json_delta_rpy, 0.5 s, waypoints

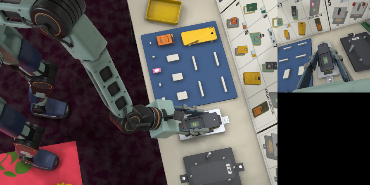R 708 -87 867, 70 28 -66, 38 -93 0, 46. Camera 654 -508 2194, -10 34 -94, 98 18 -4

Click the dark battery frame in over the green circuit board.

{"arm": {"position": {"x": -0.2, "y": -0.2, "z": -19.8}, "rotation": {"roll": -0.9, "pitch": 1.2, "yaw": 0.2}, "grip": 0.27}}
